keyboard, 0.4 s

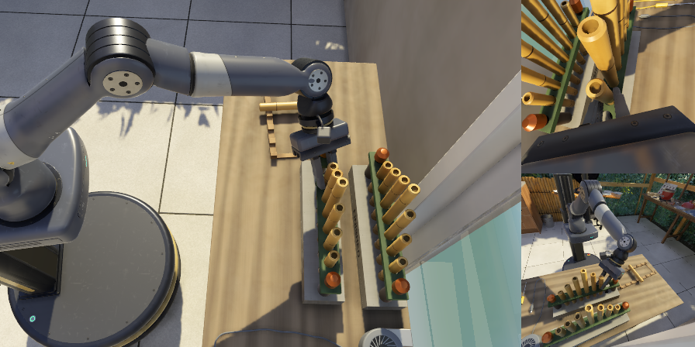R 164 768 371, 25 77 -59, -92 0 -39, 21. Base. Camera 903, 3 89 45, 100 -3 0

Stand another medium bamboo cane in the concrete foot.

> z15
